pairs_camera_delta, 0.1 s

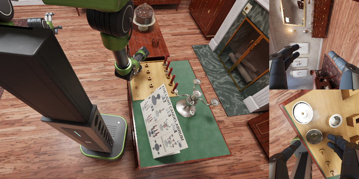R -6 -181 1260, -2 54 84, 98 18 -9, 71, tips 0 -45 145, 12 43 146, -12 44 147. L -574 -482 976, -12 -73 67, -1 67 74, 80, tips 0 49 146, 12 -48 147, -12 -48 147. Base. Camera 1817, 2 -53 -85

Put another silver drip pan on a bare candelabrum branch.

R: position x=+0 y=+1 z=+3 rotation rx=+0.0 ry=-0.3 rz=+0.0 grip=+1 thumb thumb_x=+0 thumb_y=+0 thumb_z=+0 index index_x=+0 index_y=+0 index_z=+0 middle middle_x=+0 middle_y=+0 middle_z=+0 | L: position x=+0 y=+0 z=+0 grip=+1 thumb thumb_x=+0 thumb_y=+0 thumb_z=+0 index index_x=+0 index_y=+0 index_z=+0 middle middle_x=+0 middle_y=+0 middle_z=+0 | base forward=+0 left=+0 turn_left=+0.0
